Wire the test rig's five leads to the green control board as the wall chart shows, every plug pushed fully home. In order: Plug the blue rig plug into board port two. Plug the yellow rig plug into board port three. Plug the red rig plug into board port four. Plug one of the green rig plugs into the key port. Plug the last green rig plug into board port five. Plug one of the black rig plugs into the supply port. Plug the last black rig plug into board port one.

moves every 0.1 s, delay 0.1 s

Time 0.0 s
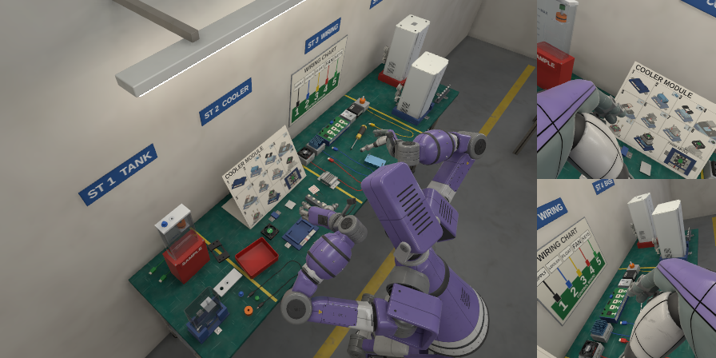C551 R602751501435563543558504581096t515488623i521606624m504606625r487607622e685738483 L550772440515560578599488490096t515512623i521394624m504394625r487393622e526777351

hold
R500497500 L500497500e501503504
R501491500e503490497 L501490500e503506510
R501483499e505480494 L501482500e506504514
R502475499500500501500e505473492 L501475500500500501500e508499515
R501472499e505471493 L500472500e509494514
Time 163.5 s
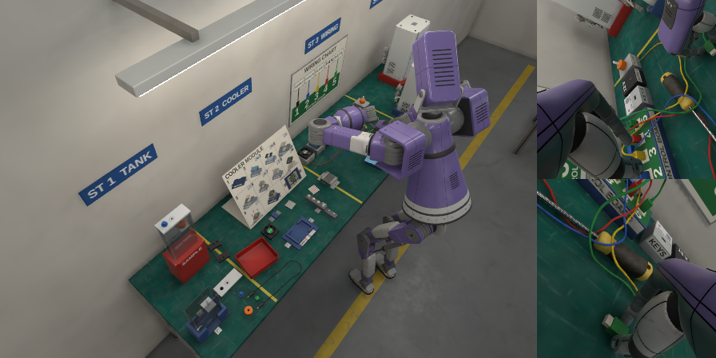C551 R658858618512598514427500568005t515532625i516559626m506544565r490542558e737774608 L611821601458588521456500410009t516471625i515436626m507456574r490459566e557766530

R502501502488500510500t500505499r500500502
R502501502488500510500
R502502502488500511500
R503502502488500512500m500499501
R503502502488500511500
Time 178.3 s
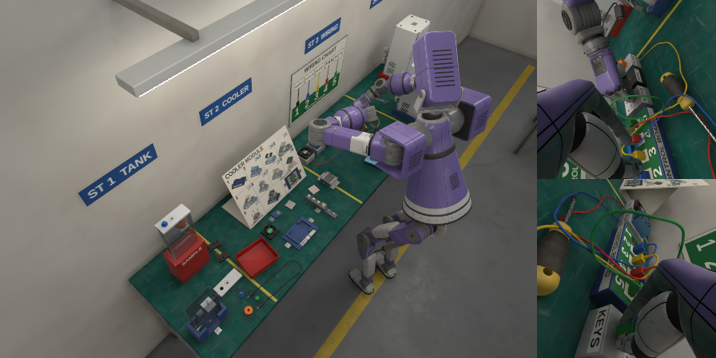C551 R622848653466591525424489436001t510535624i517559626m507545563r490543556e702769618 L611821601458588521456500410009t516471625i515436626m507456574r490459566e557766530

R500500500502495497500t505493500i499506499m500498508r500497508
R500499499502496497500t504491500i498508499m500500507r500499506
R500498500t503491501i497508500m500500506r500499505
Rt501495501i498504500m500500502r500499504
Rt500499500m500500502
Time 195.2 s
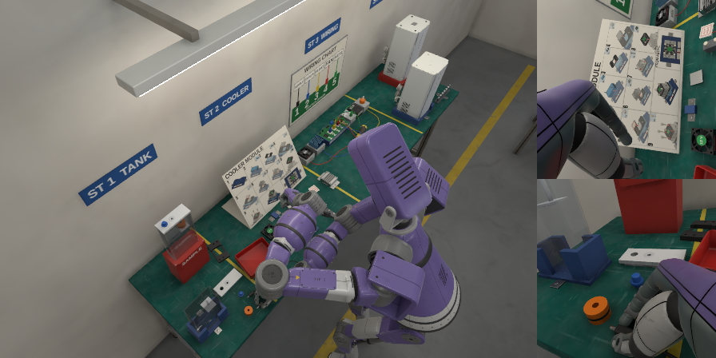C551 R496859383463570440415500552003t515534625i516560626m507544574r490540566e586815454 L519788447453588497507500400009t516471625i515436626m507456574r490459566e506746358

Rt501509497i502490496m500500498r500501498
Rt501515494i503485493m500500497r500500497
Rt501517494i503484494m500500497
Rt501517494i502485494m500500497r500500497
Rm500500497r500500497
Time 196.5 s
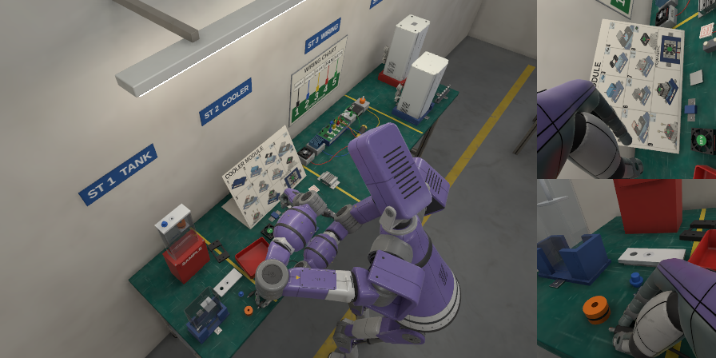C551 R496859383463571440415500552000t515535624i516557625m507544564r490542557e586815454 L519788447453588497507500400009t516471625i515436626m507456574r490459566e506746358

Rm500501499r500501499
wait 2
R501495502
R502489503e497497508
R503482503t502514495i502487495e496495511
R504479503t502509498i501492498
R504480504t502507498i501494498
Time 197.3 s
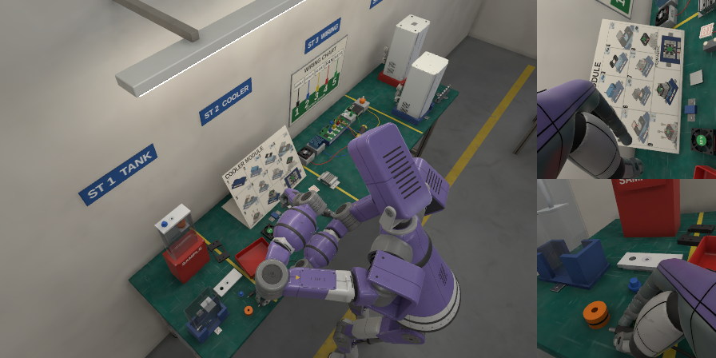C551 R497854384463571440415500553001t514536624i516557625m507545563r490543556e585814457 L519788447453588497507500400009t516471625i515436626m507456574r490459566e506746358

R504482503
R502490502t502506498
hold
R500500500
hold
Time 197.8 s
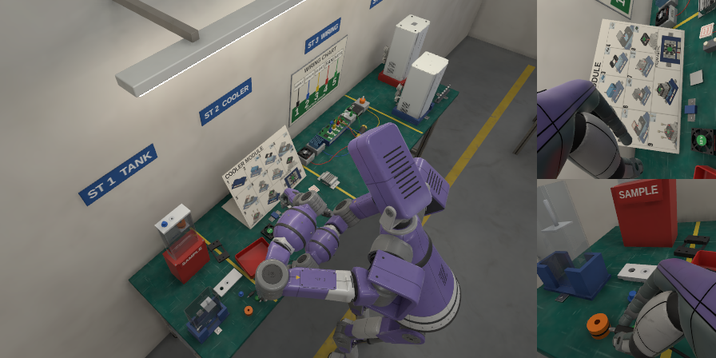C551 R498848385463571440415500553001t515535624i516558625m507545563r490543556e585813460 L519788447453588497507500400009t516471625i515436626m507456574r490459566e506746358

R500501499
R499509498
R499517495
R499522494
R499521495e501503491
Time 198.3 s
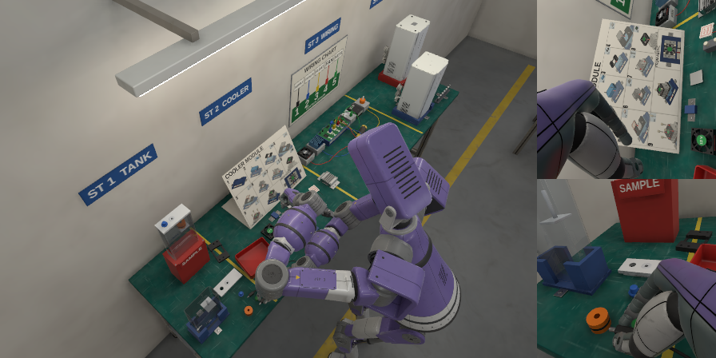C551 R498854384463571440415500553002t515535624i516558625m507545563r490543556e586815456 L519788447453588497507500400009t516471625i515436626m507456574r490459566e506746358

R499517497
R500512499
R500506500
hold
hold
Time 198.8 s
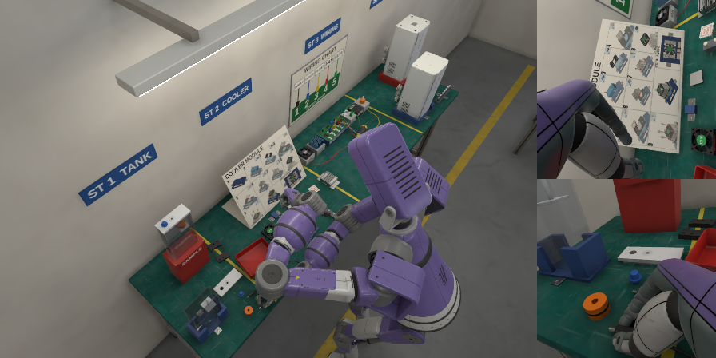C551 R498859383463571440415500553002t516535624i516558625m507545563r490543556e586816454 L519788447453588497507500400009t516471625i515436626m507456574r490459566e506746358

R500501500
Rt501505499i501495499
Rt500502500i500498500
Rt500499500i500501500
Rt500498500
Rt500498500i500502500
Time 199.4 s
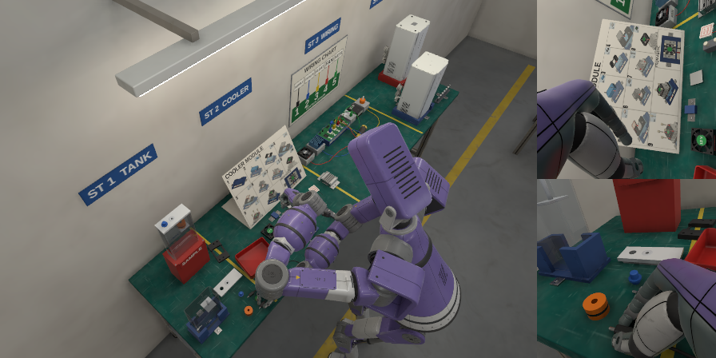C551 R498859383463571440415500553003t516534624i516559626m507545563r490543556e586816454 L519788447453588497507500400009t516471625i515436626m507456574r490459566e506746358

Rt500497500i500503500
Rt499495500i499505500
Rt499495500
Rt499495500i499506500
hold
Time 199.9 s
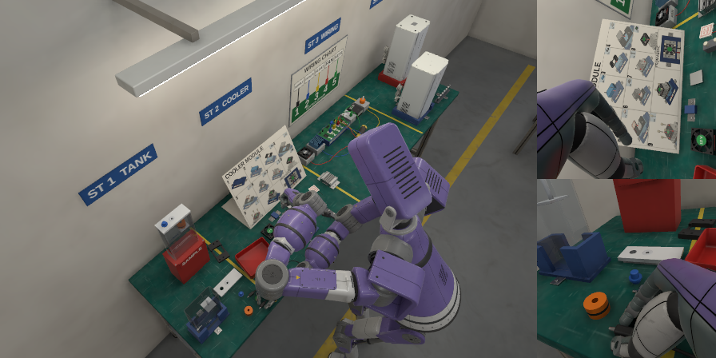C551 R498859383463571440415500553008t516530624i516560625m507545563r490543556e586816454 L519788447453588497507500400009t516471625i515436626m507456574r490459566e506746358

Ri498507500
Ri498507501
R499501502i498507501
R499501504t500502500i498507502
R500500505t500503500i498507501
R501501506
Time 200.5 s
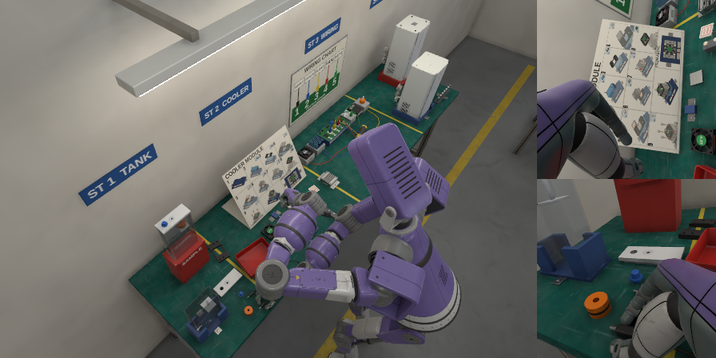C551 R498859382463570440415500552011t515528624i515563625m507545563r490543556e587816455 L519788447453588497507500400009t516471625i515436626m507456574r490459566e506746358

R501502506i499506501
hold
R500503505
Ri498506501
hold
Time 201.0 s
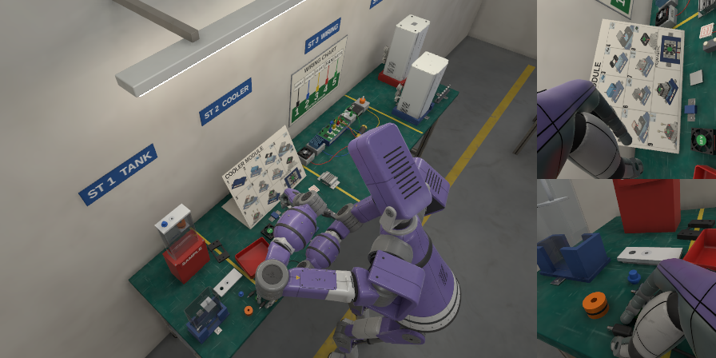C551 R499859383463570439415500552009t515530624i516564625m507545563r490543556e587816455 L519788447453588497507500400009t516471625i515436626m507456574r490459566e506746358

hold
R500502506i498506501
R501502508
hold
Ri497506501
hold
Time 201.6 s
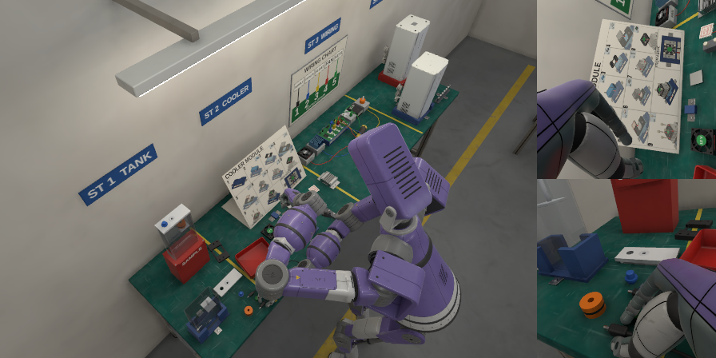C551 R499858384463570439415500552009t515530624i515563625m507545563r490543556e588816457 L519788447453588497507500400009t516471625i515436626m507456574r490459566e506746358

hold
Rt500503501i500498501m499498511r500497510
Ri500496500
Rt500504500i501495500
Rt499506500i501494500m500501503
Rt499507499
Rt499502499i500499499
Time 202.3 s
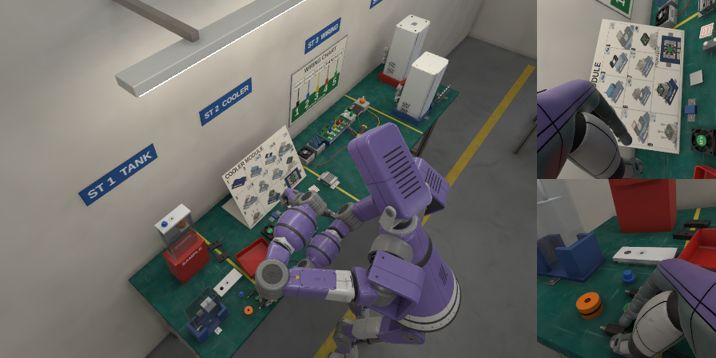C551 R499859385463571440415500553003t516533625i516558626m506543574r490540566e588816457 L519788447453588497507500400009t516471625i515436626m507456574r490459566e506746358

Rt499508497i501493497m500500499r500500499
Rt500514495i502487495m500500497r500500497
Ri502488496
Rt499508498i501493498m500500497r500500497
Rm500500497r500500497
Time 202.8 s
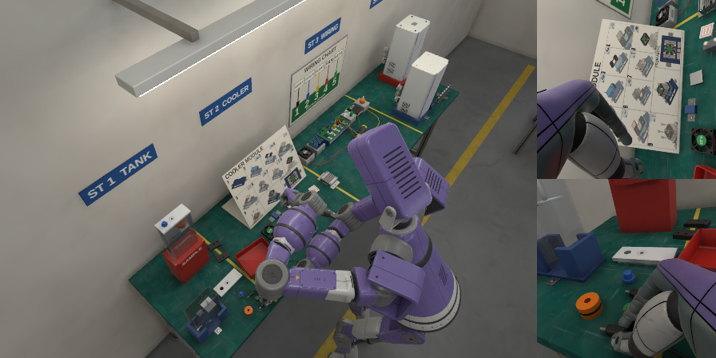C551 R499859385463571440415500553001t517534624i516556625m506544572r490540563e588816457 L519788447453588497507500400009t516471625i515436626m507456574r490459566e506746358

Rm500500497
Rm500500497r500501497
hold
Rm500500497r500501497
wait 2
Rm500501498r500501499
hold
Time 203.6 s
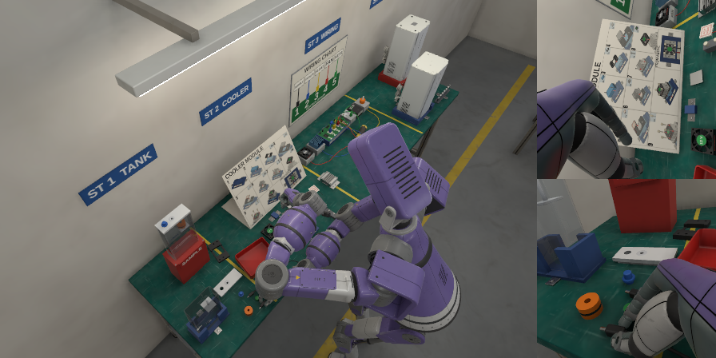C551 R499859385463571440415500553002t516534625i516557626m506545564r490542557e588816457 L519788447453588497507500400009t516471625i515436626m507456574r490459566e506746358

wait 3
R501495501
R501488502
R502482503e497495510
R503479505
R503480505
